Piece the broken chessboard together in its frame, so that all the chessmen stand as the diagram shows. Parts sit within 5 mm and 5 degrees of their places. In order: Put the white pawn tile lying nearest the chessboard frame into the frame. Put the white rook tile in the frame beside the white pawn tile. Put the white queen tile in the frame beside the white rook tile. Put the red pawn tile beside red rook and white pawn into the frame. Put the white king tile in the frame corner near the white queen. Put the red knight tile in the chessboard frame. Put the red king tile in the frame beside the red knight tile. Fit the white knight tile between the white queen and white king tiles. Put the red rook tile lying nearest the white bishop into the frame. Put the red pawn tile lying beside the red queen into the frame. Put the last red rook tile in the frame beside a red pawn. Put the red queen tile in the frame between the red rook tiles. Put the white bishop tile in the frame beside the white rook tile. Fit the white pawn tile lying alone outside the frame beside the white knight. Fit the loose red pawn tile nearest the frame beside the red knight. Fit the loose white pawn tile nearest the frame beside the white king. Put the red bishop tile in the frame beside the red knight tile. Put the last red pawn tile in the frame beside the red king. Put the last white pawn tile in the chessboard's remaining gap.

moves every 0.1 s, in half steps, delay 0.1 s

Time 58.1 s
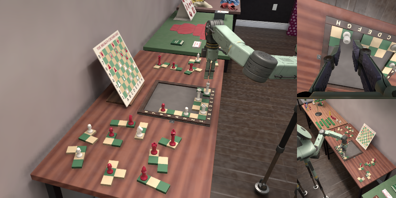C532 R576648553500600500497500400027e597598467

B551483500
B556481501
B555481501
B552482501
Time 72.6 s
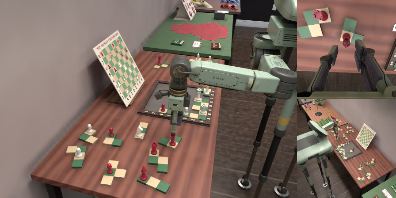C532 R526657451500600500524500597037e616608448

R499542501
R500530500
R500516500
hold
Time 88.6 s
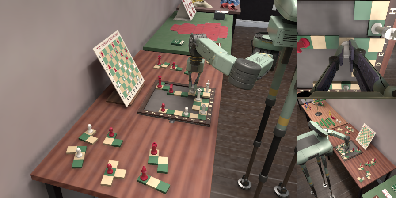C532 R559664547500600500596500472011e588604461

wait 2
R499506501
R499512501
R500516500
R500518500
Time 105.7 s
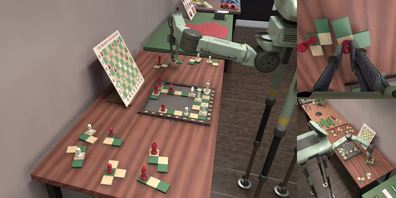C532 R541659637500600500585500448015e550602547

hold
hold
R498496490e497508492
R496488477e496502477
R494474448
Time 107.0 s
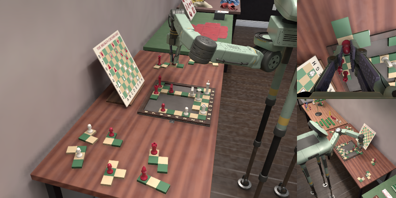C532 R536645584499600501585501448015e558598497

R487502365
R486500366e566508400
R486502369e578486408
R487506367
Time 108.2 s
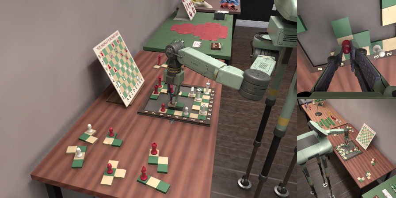C532 R529665516500600500585500448015e596612455

R500502500
hold
hold
R500506500
R500512500
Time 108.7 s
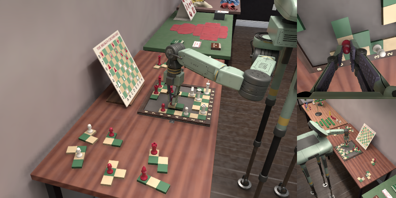C532 R529666515500600500585500448015e596612455

R500518500
R500520500
R499516499
R498510496
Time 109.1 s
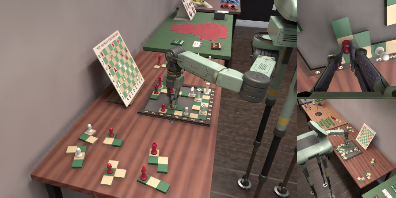C532 R529669515500600500585500448015e596614455

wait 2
R500502500
hold
R500502500500500500510
hold
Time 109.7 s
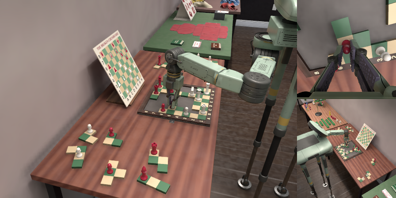C532 R529670515500600500585500448015e596614455

hold
hold
R500498500
R500492500
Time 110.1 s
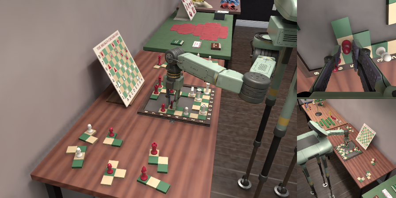C532 R529670515500600500585500448025e596614455

R500482500
R500462500
R499442499
R494432486500502500500
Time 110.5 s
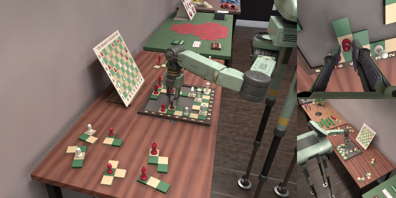C532 R529664515500600500585500448025e596610455

R489434468500504500514
R481452438500508500500
R473476412500512500500
R466492394500514500500
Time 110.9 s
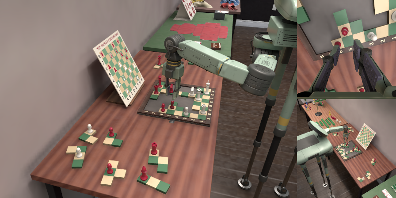C532 R526652505500600500583500444037e600606454

R462498382500514500500
R462502382500514500500
R462502379499514501500
R462502379499516501500
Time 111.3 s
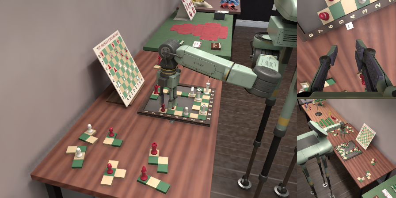C532 R518652480500600501576501436039e602608452

R462502382497516500500
R462512382497514500500
R462524382499514501500
R467536395499514501500
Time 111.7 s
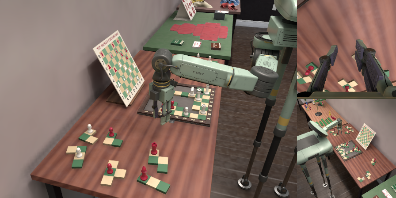C532 R510653454501600501569501427039e598608454

R472542416496510502500
R480536443496508502500
R489522473
R495508490
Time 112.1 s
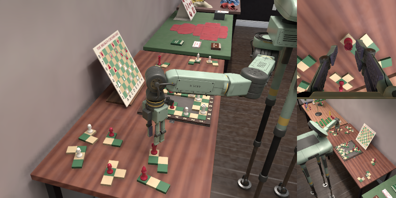C532 R506661438501600501563500423039e593611457

R497502497
hold
hold
R499510501
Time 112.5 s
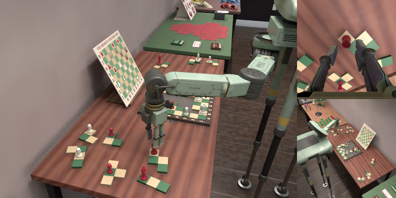C532 R505661438500600500563500422039e593611457

R499522499
R499532499
R499536499500500500492
R500530500
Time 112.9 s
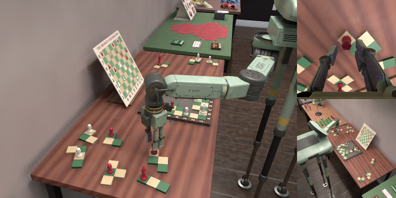C532 R505666437500600500563500422039e593614457

R500520500
R500510500
hold
hold
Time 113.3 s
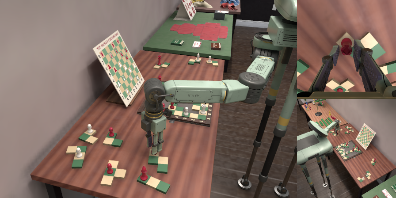C532 R505670437500600500563500422031e593615456

R500500500500500500469
hold
hold
hold
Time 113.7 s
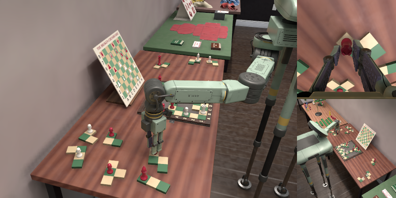C532 R505670437500600500563500422021e593616456

hold
hold
hold
hold
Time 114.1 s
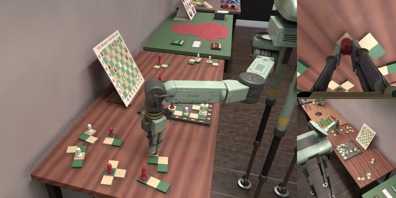C532 R505670437500600500563500422020e593616456

R500498500
R500486500
R500472500
R500458500
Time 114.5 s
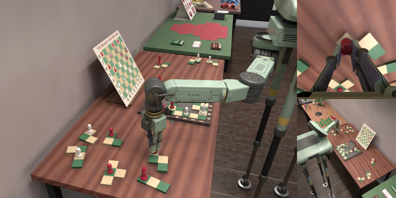C532 R505667437500600500563500422019e593614457

R500450500
R500456500
R501466501
hold
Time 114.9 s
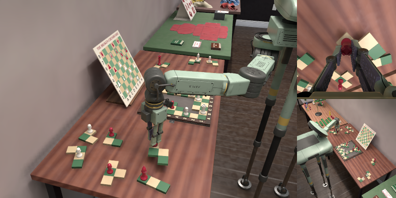C532 R505658437500600500563500422019e592609457

R500494500
hold
hold
R500492508500496500500
R498480523500488500500
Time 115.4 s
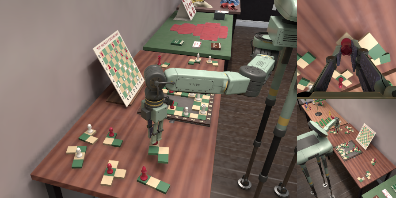C532 R505657438500600500563500423019e592609457

R496460554500472500500
R496446586500456500500
R495454611500442500500
R493470628501434499500e492490509
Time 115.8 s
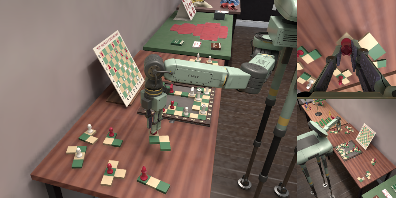C532 R504649451499600499580500441019e593604458

R493488636501430499500e483498512
R493498636501430499500e476498516
R493500633503428500500e471498519
R493500633503430500500
